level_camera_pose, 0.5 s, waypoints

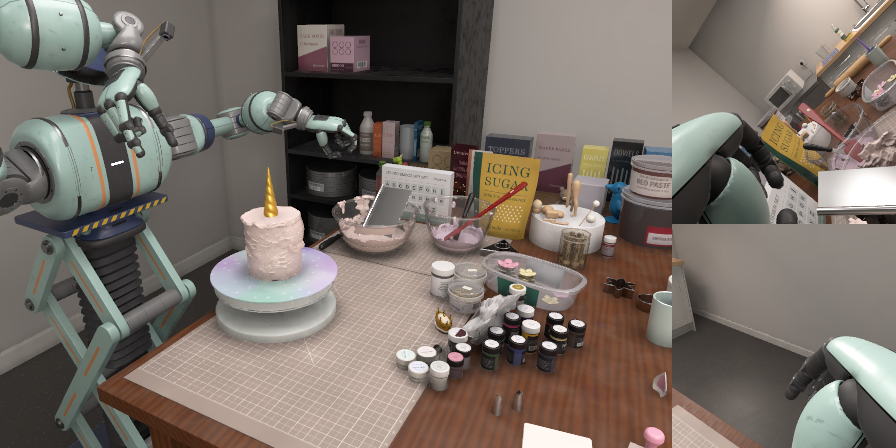R -287 173 797, 47 87 -17, -26 -4 -96, 49, tips 15 3 124, 15 90 125, 7 44 74, -10 40 66. L 24 334 1373, 49 87 5, -83 45 33, 11, tips 18 -29 106, 18 -65 108, 6 -44 74, -10 -40 66. Camera 553, 0 36 93, 100 1 0
R428543449547587483474496404049t500500500i500500500m500500500r500500500 L506583593549587505417545533011t500500500i500500500m500500500r500500500

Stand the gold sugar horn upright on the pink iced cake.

done
